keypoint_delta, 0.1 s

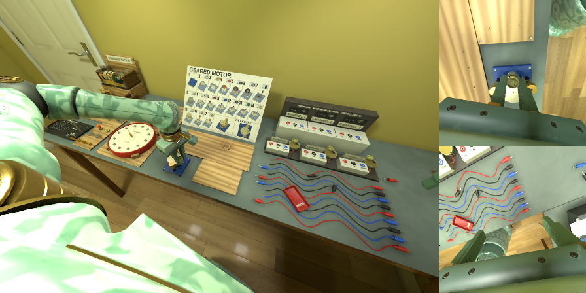R 527 301 129, 0 100 0, 87 0 -49, 110. L -162 469 362, 0 100 0, -60 0 -80, 22. Base. Camera 533, 0 74 67, 100 0 0

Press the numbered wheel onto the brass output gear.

R500500500 L501503499511501519485501485 B500500500
